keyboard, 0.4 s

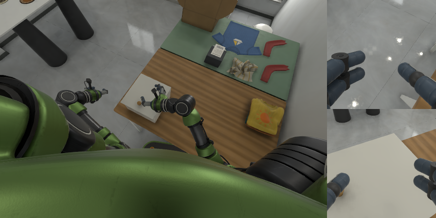R -70 608 324, -45 52 73, 80 -12 59, 80, tips 0 -49 146, 12 48 146, -12 48 146. L -395 686 386, -17 73 66, 98 17 7, 40, tips 0 29 146, 12 -28 146, -12 -28 147. Base. Camera 821, 0 93 36, 100 0 0

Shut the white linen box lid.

R> d59 f2 w37 e8 L> x1
